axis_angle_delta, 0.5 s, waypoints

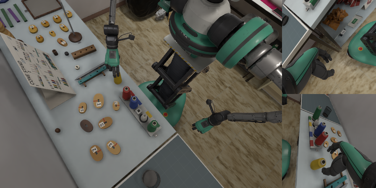R 370 -181 913, -1 0 -100, 59 80 0, 61, tips 15 8 125, 24 85 126, 6 85 126, -10 41 66, -22 39 59. L 118 364 716, -33 7 -94, -91 24 33, 30, tips 15 -24 124, 24 -69 125, 7 -69 126, -10 -40 66, -22 -39 59. Base. Camera 617 266 1698, -31 -28 -91, -78 62 7

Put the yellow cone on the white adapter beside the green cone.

right position: -0.1 -0.5 -5.9; rotation: 0.61 -0.79 -0.09 0.4; thumb: 0.0 0.0 0.0; index: 0.0 0.0 0.0; middle: 0.0 -0.1 0.0; ring: 0.0 0.0 -0.1; little: 0.0 0.0 0.0
left gripper: 3.1; thumb: 0.0 0.0 0.0; index: 0.0 0.0 0.0; middle: 0.0 0.0 0.0; ring: 0.0 0.0 0.0; little: 0.0 0.0 0.0
base: 0.0 0.0 0.0
